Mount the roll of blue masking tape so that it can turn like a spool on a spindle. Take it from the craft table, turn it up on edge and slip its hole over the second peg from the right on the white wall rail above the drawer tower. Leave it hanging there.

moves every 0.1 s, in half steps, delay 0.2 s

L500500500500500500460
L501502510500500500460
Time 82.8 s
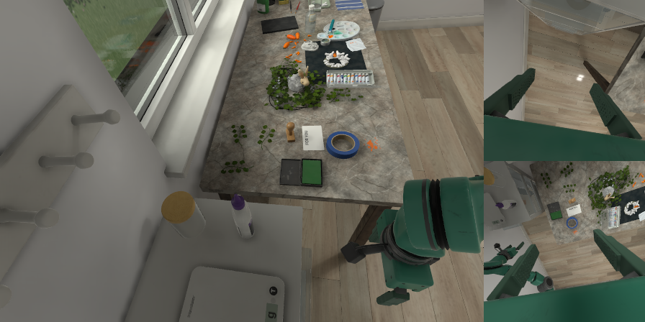C553 R529526402500600500516500599104e616493421 L549640285500600500516500599104e637598311

L507504524500500500460
L513510549500504500500
L520514573500510500500
L524520594500520500460
L526522600500528500460
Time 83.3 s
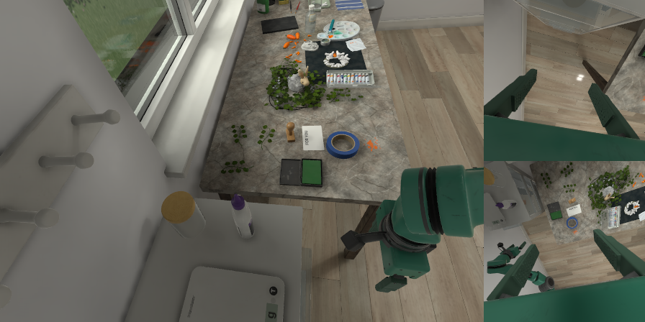C553 R529526402500600500516500599104e616493421 L551642292500600500518500598093e639599313

L526522600500534500464
L524520594502536500500
L523518588502538500500
L523520586500540500500
L523520588500540498500
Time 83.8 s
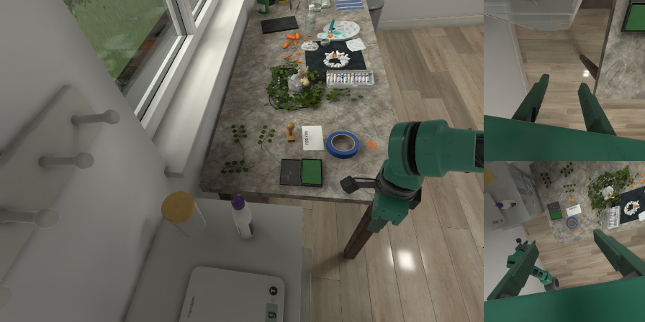C553 R529526402500600500516500599104e616493421 L556646314500600500540500592053e649603320

L523522588500540498500
L519520583502538500500
L523524586502538500500
L523524586502538500500
L523524586500540500500
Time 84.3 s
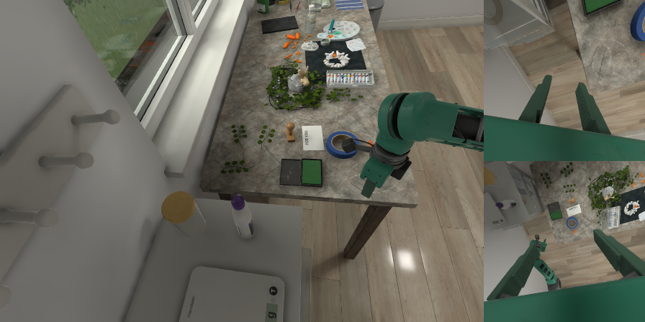C553 R529526402500600500516500599104e616493421 L563652338500600500571500570044e654604323

L521524583500540500500
L521526585500540500500
L521526585502538500500
L521526583502538500500
L523530582500538500500
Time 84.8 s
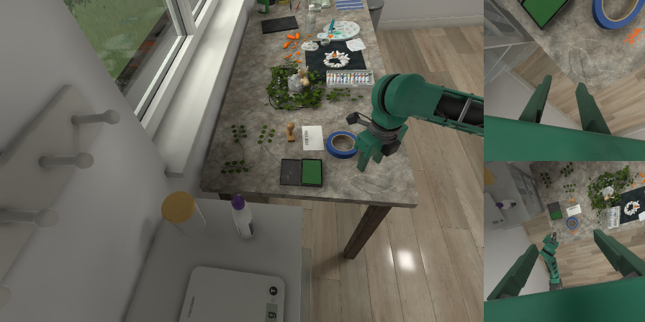C553 R529526402500600500516500599104e616493421 L568658359500600499591500541044e656605326

L521530583500540500500
L521534583502538500500
L521536583502538500500
L521542585502536500500
L523550588500534500500
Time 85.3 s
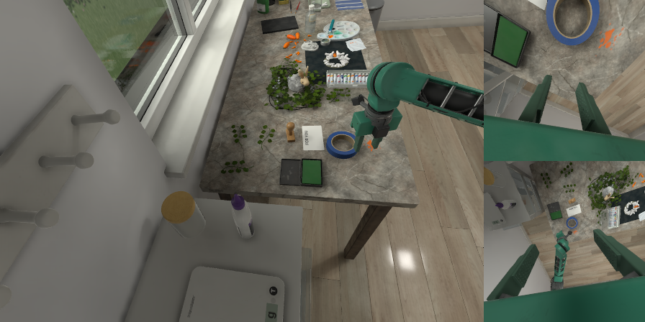C553 R529526402500600500516500599104e616493421 L574666380500600500600500509044e655605330

L521556579500528500500
L518560567502518500500
L511554545502510500500
L505542522
L502526508
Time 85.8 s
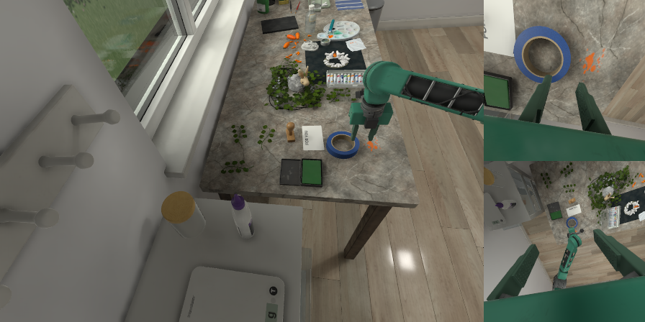C553 R529526402500600500516500599104e616493421 L579680400500600500599500485044e650603338

hold
hold
hold
L496512506
L493526512
L493540512
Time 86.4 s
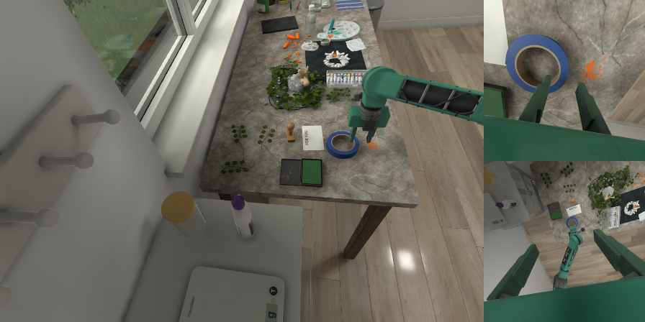C553 R529526402500600500516500599104e616493421 L580684401500600500599500484044e649603340

L498544506500500500466
L500540500
L500528500
hold
L500506500
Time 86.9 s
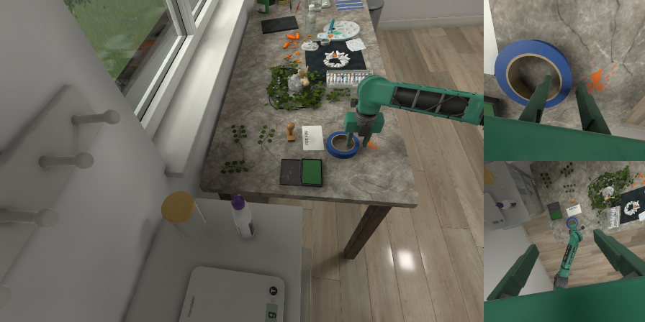C553 R529526402500600500516500599104e616493421 L579693403501600500599499484044e645602343

hold
hold
hold
hold
hold
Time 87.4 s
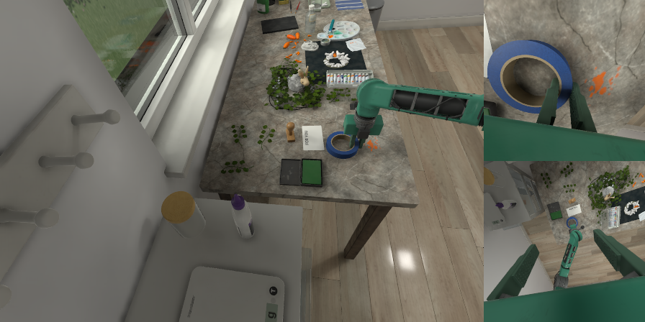C553 R529526402500600500516500599104e616493421 L579695403500600500599500484019e645601343

L500482500
L498462498
L488430493502500506500
L483408487501498510500
L473394478501498518500
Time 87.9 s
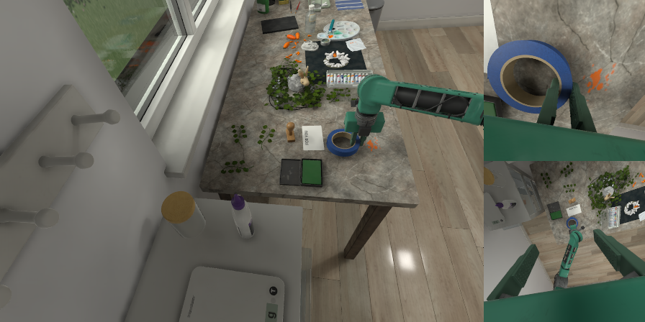C553 R529526402500600500516500599104e616493421 L579690403500600500599500484019e646602342

L466394472500498526500
L456398467500496534500
L454408465502494538500
L448412463502496540500
L446412459502496542500
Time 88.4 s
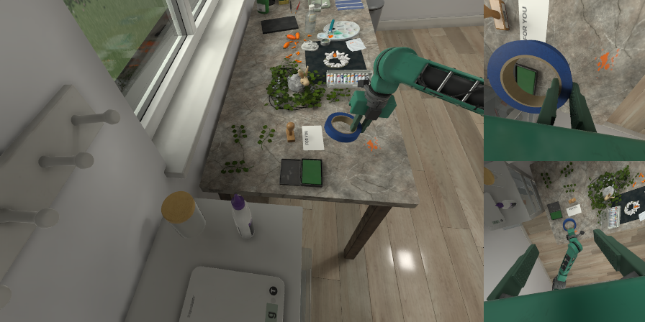C553 R529526402500600500516500599104e616493421 L570665397479598501597521486019e654604334

L444414457502496542500
L445416455502494542500
L443418453502496540500
L441418450502496542500
L441420448502496542500
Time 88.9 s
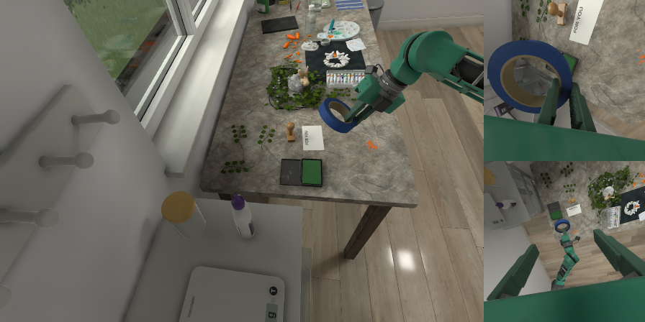C553 R529526402500600500516500599104e616493421 L557643386446584502584554491019e663606327

L443422449504494542500
L441422448504494540500
L439420446502496542500
L441422446502496542500
L443422445502496542500
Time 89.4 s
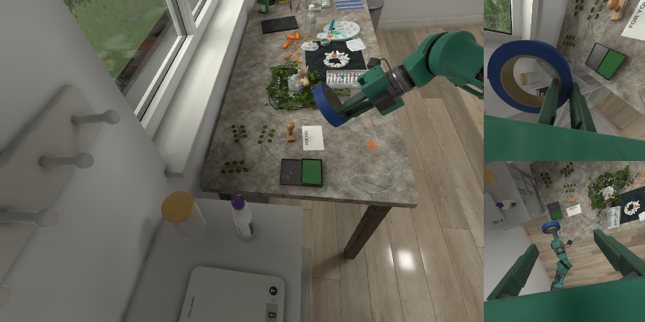C553 R529526402500600500516500599104e616493421 L542623373420560501560580495019e669606322

L443422445504496540500
L443420443504496540500
L441420442502494538500
L439416440502496536500
L443422443500496528500
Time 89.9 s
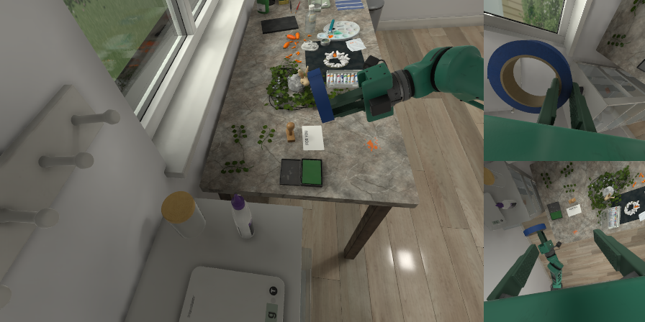C553 R529526402500600500516500599104e616493421 L527603359404529499529596499019e671607320

L451434447501498518500
L464450462
L475466475
L489484487500500502500
hold
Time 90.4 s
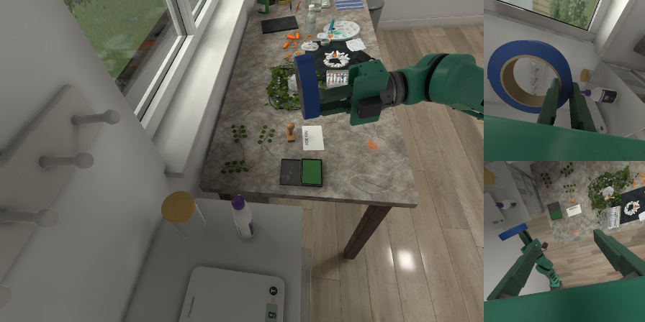C553 R529526402500600500516500599104e616493421 L515587347401512497512599500019e665606322

hold
hold
hold
B500502499
B501509498
B503518495
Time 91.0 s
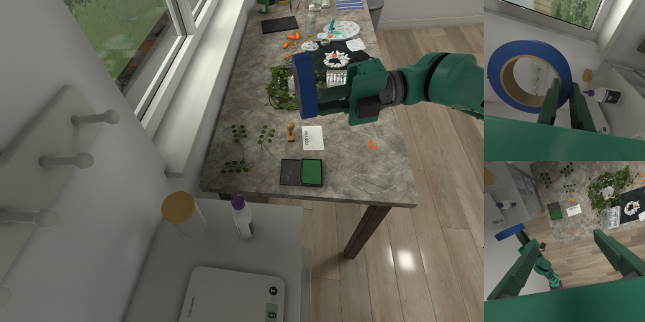C553 R529526402500600500516500599104e616493421 L514586346401511497511599500019e664606323

L498498496 B505528493
B506537490
B508546488
B509553486
B510559484
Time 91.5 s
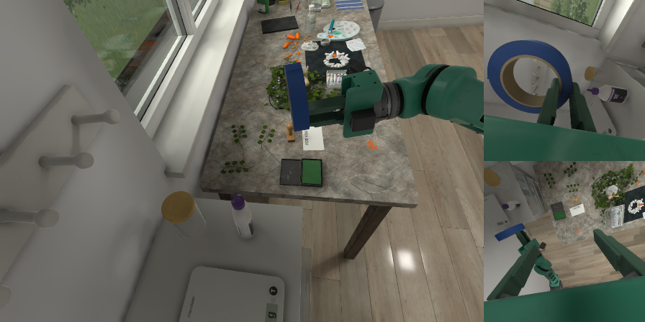C553 R525526393500600500519500598104e613493412 L509586337401511500511599500019e659606312

B510563483
B511566482
B512569481
B512570481
B512568482
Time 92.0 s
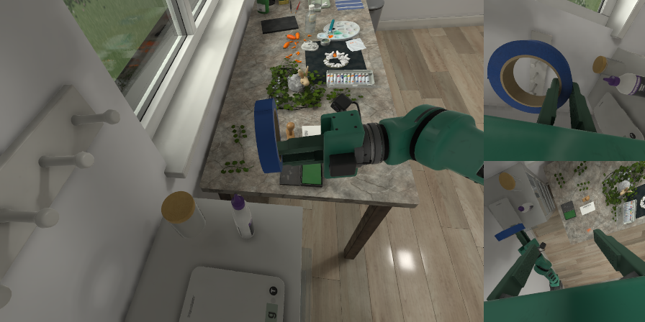C553 R515526371500600500525500597104e605493386 L495586316401511506511599499019e645606284

B512566482
B511563483
B510559484
B508552486
B507545488
